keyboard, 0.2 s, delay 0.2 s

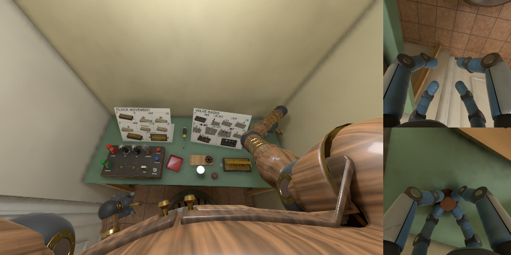R 610 967 574, 0 100 0, -94 0 33, 28, tips 0 -22 178, 24 0 178, 0 25 178, -23 0 179. L -419 956 34, -18 98 12, 78 22 -59, 59, tips 0 40 179, 39 0 179, 0 -39 179, -39 0 179. Base. Camera 991, 0 84 54, 100 0 0

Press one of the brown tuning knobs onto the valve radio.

R> a1 r32 s2 x15
